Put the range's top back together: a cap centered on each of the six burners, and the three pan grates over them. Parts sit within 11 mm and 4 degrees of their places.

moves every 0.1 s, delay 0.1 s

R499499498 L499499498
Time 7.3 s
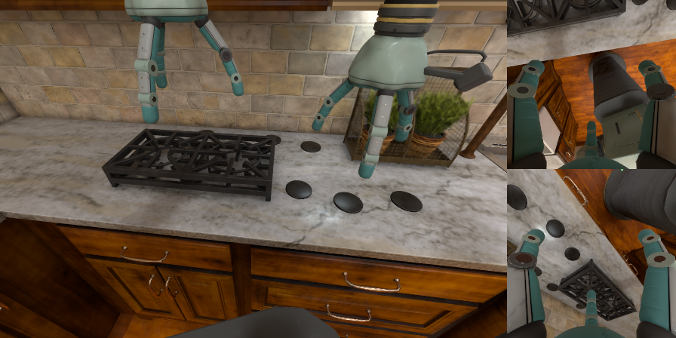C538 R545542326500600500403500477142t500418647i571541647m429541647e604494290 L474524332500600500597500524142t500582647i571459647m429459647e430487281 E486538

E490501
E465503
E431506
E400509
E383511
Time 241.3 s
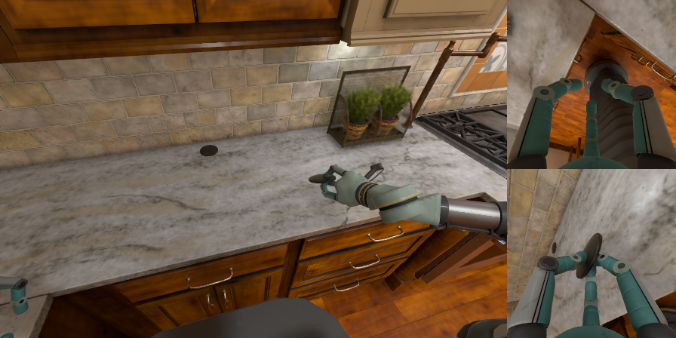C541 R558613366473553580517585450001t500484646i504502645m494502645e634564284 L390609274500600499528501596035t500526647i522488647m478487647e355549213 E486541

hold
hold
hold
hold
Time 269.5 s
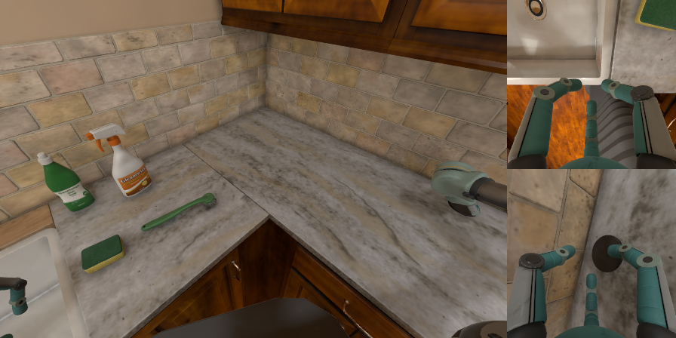C541 R676627364578557525446582482056t500464647i532518646m469518646e633566284 L390609274500600500528500596035t500526647i522488647m478487647e355549213 E486541

R536507512
R541509513
R540512513
R536515512
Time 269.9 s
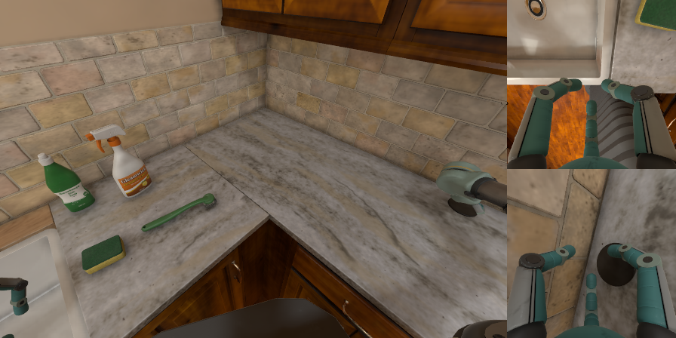C541 R687631368578558525445582482056t500464647i532518646m469518646e630571289 L390610274500600500528500596035t500526647i522488647m478487647e355549213 E486541

R524519507
R511520502
R494514492501498500500
R481509484500497500500
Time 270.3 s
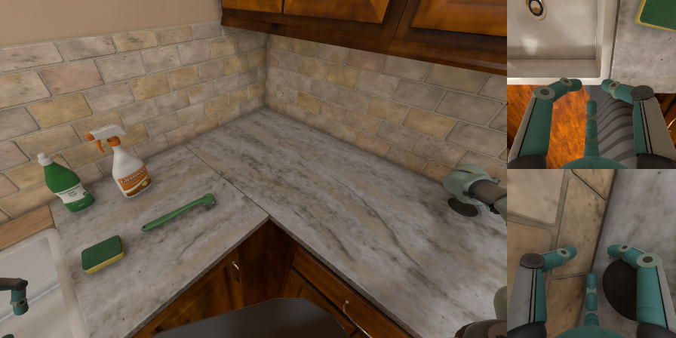C541 R695637370578557525446582482054t500466646i532518646m469518646e625576294 L390610274500600500528500596035t500526647i522488647m478487647e355549213 E486541

R470502475500497500500
R462500470500496500500i500501501m500502501
R458500467500496501500i500503501
R457500466500496501500m500504501
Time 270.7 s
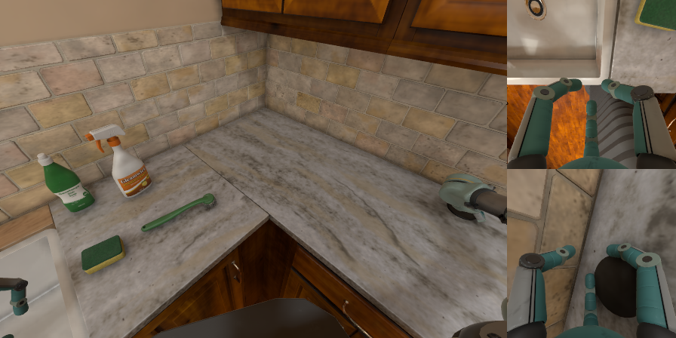C541 R686638363577557529447582480055t500464646i531516646m468516646e633569284 L390610274500600500528500596035t500526647i522488647m478487647e355549213 E486541

R457500466500496501500i500504501m501504500
R458500466499496500500m501504500
R459500466499495500500m501504500
R459501466499495501500i500504500m501504500
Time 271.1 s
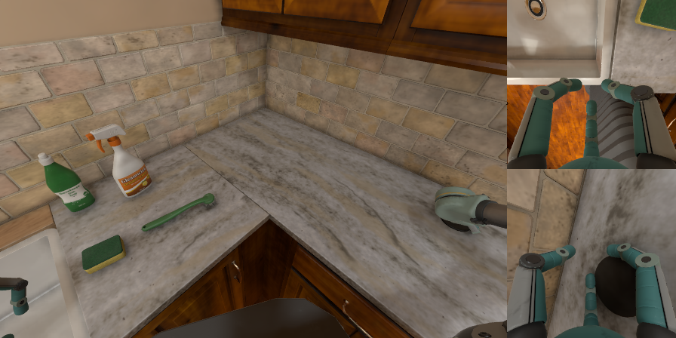C541 R672638353576557532448582478055t500464646i531517647m468517647e637562277 L390610275500600500528500596035t500526647i522488647m478487647e355549214 E486541

R459501466500495501500
R459501466500496501500i500504500m501505500
R459501466500496501500i500505500
R461501467499496501500
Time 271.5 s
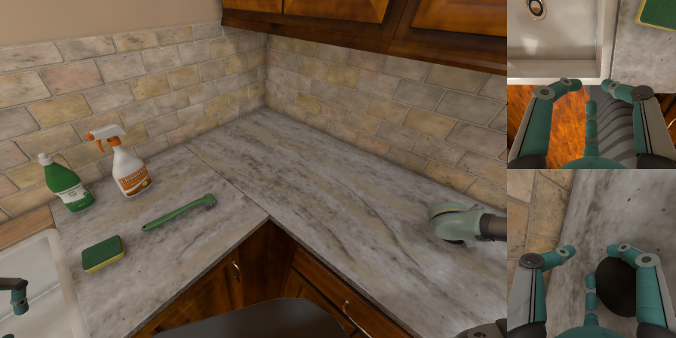C541 R659638343574557537449582475055t500464646i531517647m469517647e638557274 L390610275500600500528500596035t500526647i522488647m478487647e355549214 E486541

R466501471m501505500
R473499477499497500500
R483489485
R492478492i500505501
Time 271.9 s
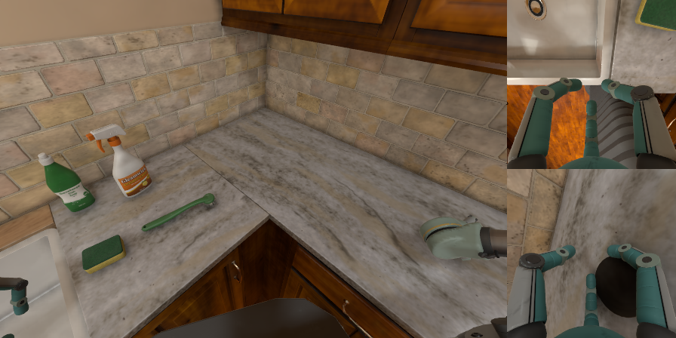C541 R649638334572557539450582473056t500464646i531518646m469518647e639555273 L390610275500600500528500596035t500526647i522488647m478487647e355549214 E486541

R499467497
R502464500i500498500m500498500e504478487
R502473500i500496499m499497500
Rm499497500
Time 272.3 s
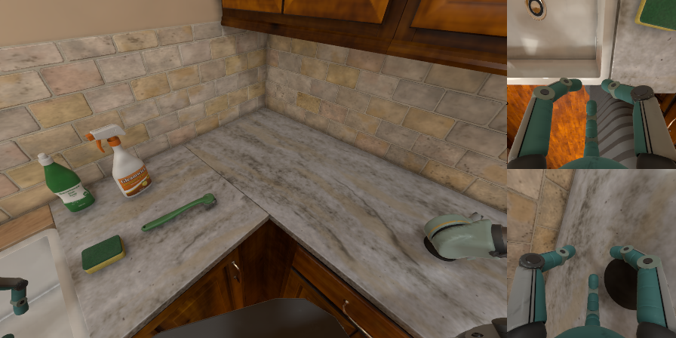C541 R648628333572557539450582472058t500464646i531521647m470521647e640548269 L390610275500600500528500596035t500526647i522488647m478487647e355549214 E486541

Ri500498500
R500498499m500499500
hold
hold
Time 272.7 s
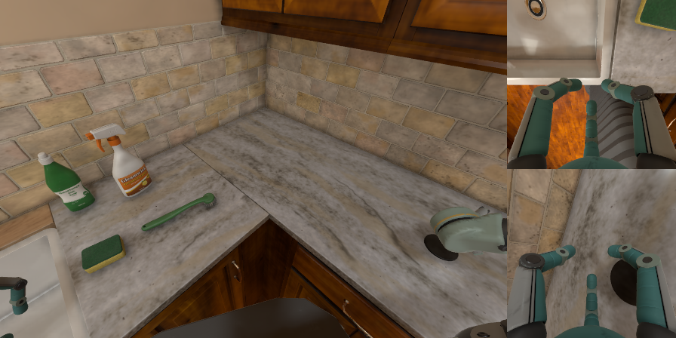C541 R648626333572557539450582472056t500464646i531518647m469519647e640547268 L390609275500600500528500596035t500526647i522488647m478487647e355549214 E486541

B499500497
B496502489
B492504476
B488506462
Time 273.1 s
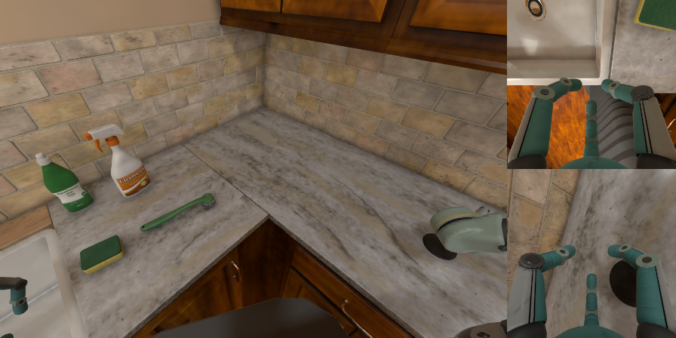C541 R648626333572557539450582472056t500464646i531518647m469518647e640547265 L390609274500600500528500596035t500526647i522488647m478487647e354549214 E486541

B484508450
B480511440
B477512432
B476513425
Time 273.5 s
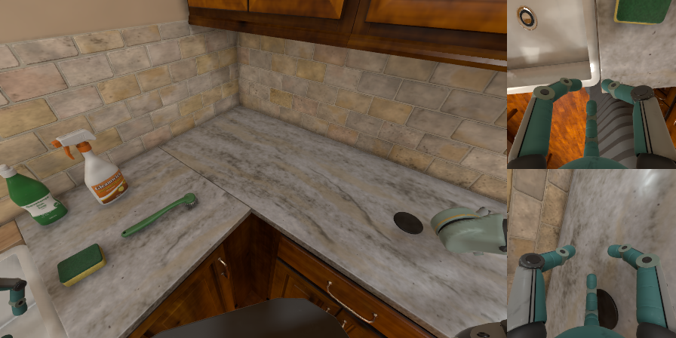C541 R648626333572557539450582472056t500464646i531518647m469518647e641546263 L390609274500600500528500596035t500526647i522488647m478487647e354549215 E486541

B475514420
B474515417
B474515418
B475514421
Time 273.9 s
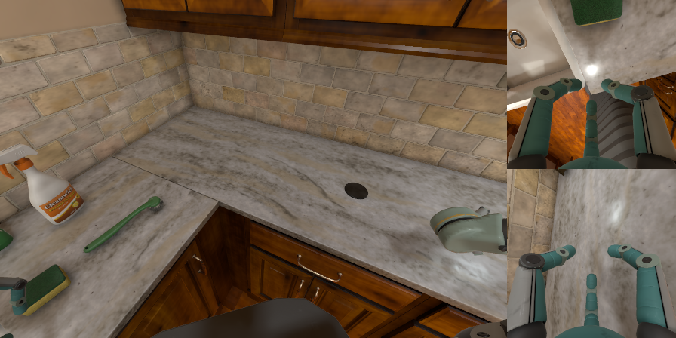C541 R648626333572557539450582472056t500464646i531518647m469518647e641547263 L390609275500600500528500596035t500526647i522488647m478487647e354549216 E486541

B476513426
B478512432
B481511441
B484509451
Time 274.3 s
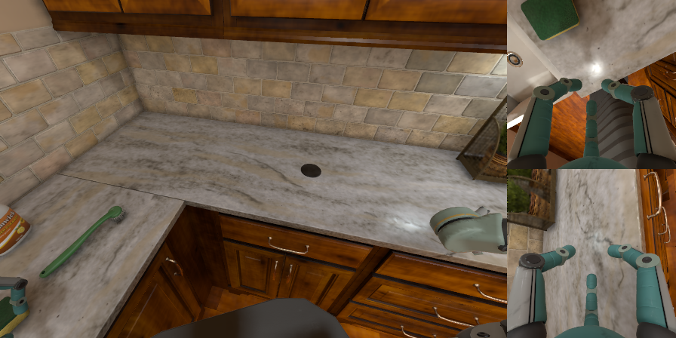C541 R648626334572557539450582472056t500464646i531518647m469518647e640547265 L390609275500600500528500596035t500526647i522488647m478487647e354549216 E486541

B488506464
B492503477
B497501490
hold
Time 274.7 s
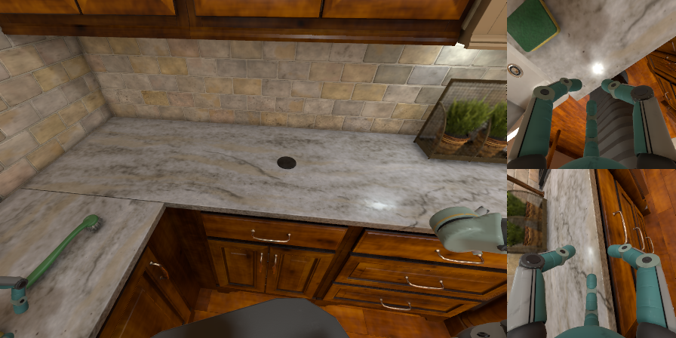C541 R648626334572557540450582472056t500464646i531518647m469518647e640547269 L390609275500600500528500596035t500526647i522488647m478487647e355549215 E486541

hold
hold
hold
hold
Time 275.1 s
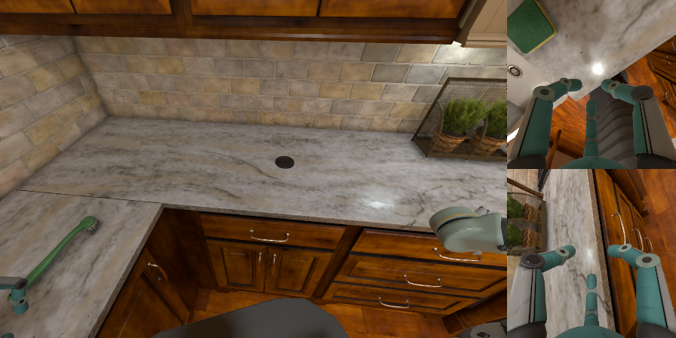C541 R648626333572557539450582472056t500464646i531518647m469518647e640547268 L390609274500600500528500596035t500526647i522488647m478487647e355549213 E486541

hold
hold
hold
hold
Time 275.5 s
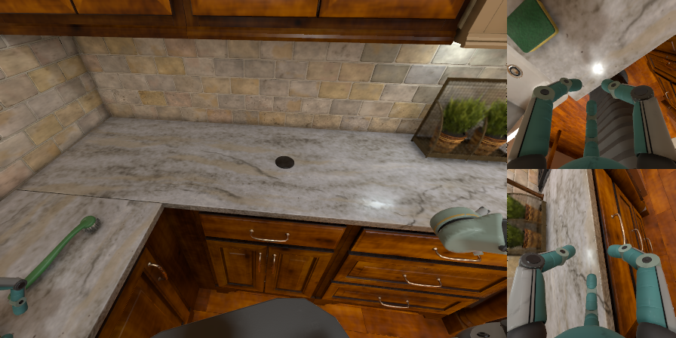C541 R648626333572557539450582472056t500464646i531518647m469518647e640547269 L390609275500600500528500596035t500526647i522488647m478487647e355549214 E486541

hold
hold
hold
R486499509500496500500
R472499520500491500500
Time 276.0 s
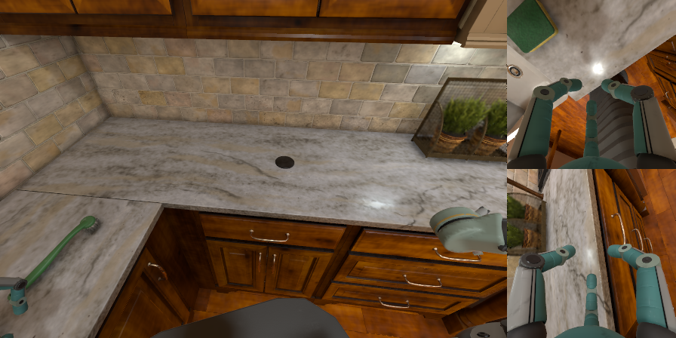C541 R648626333572557539450582472056t500464646i531518647m469518647e640547269 L390609275500600500528500596035t500526647i522488647m478487647e355549214 E486541

R455499533500486500500
R447499539500484500500
R442499543500483500500
R440499544501482500500
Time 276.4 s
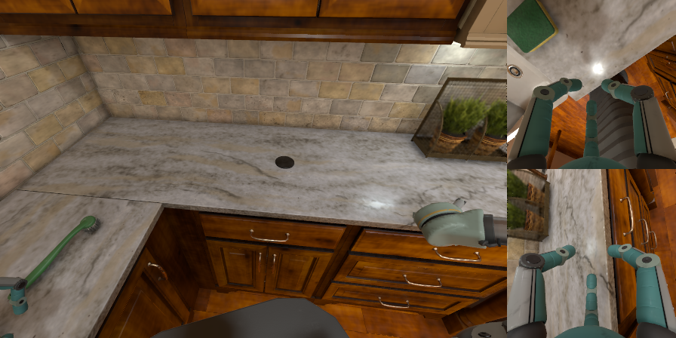C541 R634626344565558549455582465056t500464646i531518647m469518647e638556275 L390609275500600500528500596035t500526647i522488647m478487647e355549214 E486541

R440499544501482500500
R440499543501481500500
R441499544501481500500
R441499544500481500500
